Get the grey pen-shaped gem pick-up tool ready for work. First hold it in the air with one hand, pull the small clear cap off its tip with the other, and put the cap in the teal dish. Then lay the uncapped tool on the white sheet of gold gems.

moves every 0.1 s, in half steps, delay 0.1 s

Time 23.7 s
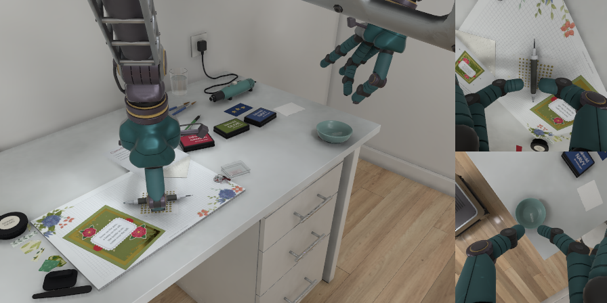C531 R596620529466594493481500598032t500469732i537664707m500529735r463659711e630461452 L460647445496598518519518403032t500531708i537337708m500471710r463336706e482490344

L503398499i500498498e500456480
L501416498
L499440497
L498468499t500501500i500497497
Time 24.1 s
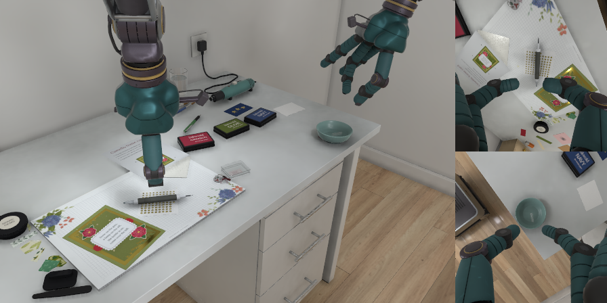C531 R597620529466594493481500598049t500460732i537664707m500537735r463659711e630462452 L460628445496598518519519404048t500539710i537338709m500463712r463336706e482477339

L498486499
hold
hold
Li500496496
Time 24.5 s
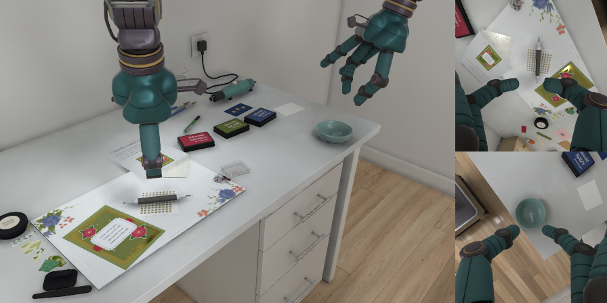C531 R596620529466594493481500598050t500459732i537664707m500537735r463659711e630462452 L460624445497598517519517403049t500540710i537339709m500463712r463336706e482476338

hold
R502494496
hold
hold
hold
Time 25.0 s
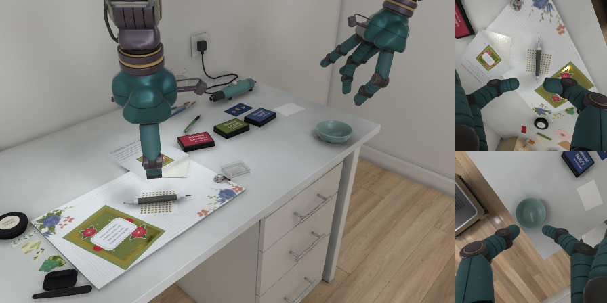C531 R597619529466594493481500598050t500459732i537664707m500537735r463659711e630461452 L460625445497598517519517403049t500540710i537339710m500463712r463336706e482476339

hold
hold
hold
hold
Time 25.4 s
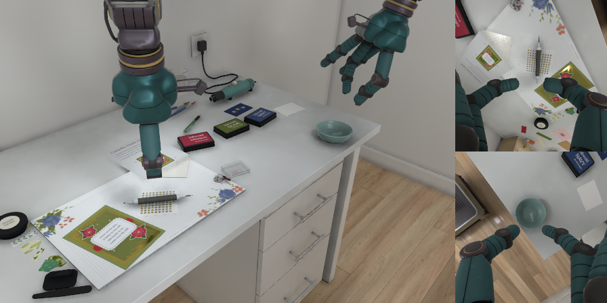C531 R596619529466594493481500598050t500459732i537664707m500537735r463659711e630461452 L460625445497598517519517403049t500540710i537339710m500463712r463336706e482476339

hold
hold
hold
hold
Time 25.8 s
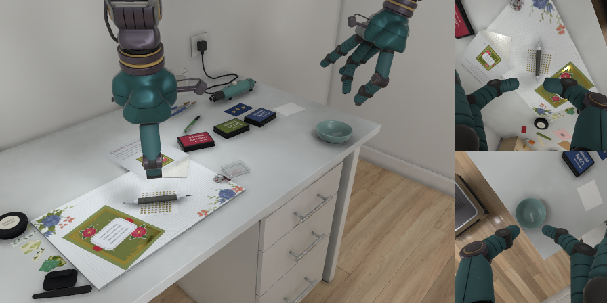C531 R597619529466594493481500598050t500459732i537664707m500537735r463659711e630461452 L460624445497598517519517403049t500540710i537339710m500463712r463336706e482476339

done
